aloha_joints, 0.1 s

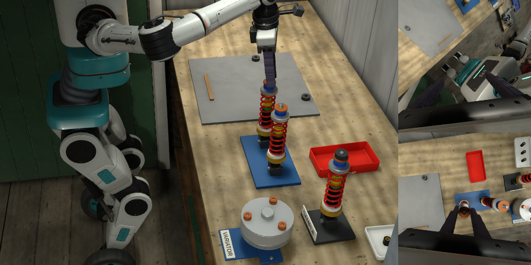R joints 129 57 -117 85 -76 93 -138, 510 -401 252, 14 -4 -99, -33 -95 0, 37. L joints 144 35 -96 88 -20 104 -145, 276 92 466, -28 -31 -91, -51 -76 42, 128. Torso joints 345. Base. Camera 76 -1685 1124, 14 77 -62, 98 -18 -1
[2.515, 0.603, -1.679, 1.538, -0.352, 1.820, -2.530, 1.00, 2.247, 1.003, -2.035, 1.480, -1.334, 1.615, -2.401, 0.29, 0.345, 0.000, 0.000, 0.000]

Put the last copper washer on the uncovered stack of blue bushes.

[2.515, 0.602, -1.679, 1.537, -0.352, 1.820, -2.530, 1.00, 2.246, 1.004, -2.036, 1.481, -1.334, 1.613, -2.400, 0.42, 0.344, 0.000, 0.000, 0.000]
